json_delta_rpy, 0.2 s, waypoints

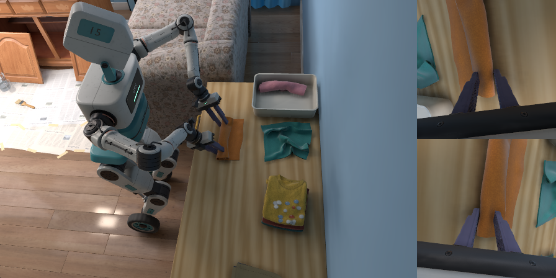R 502 -75 28, 49 22 -84, 86 0 50, 31. L 502 98 26, 49 -22 -84, -86 0 -50, 31. Base. Camera 768 -1082 1493, -18 58 -79, 98 14 -11

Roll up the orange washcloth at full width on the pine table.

{"right": {"position": {"x": -0.5, "y": -0.9, "z": -2.0}, "grip": 0.17}, "left": {"position": {"x": 0.0, "y": 0.0, "z": -2.0}, "grip": 0.17}}
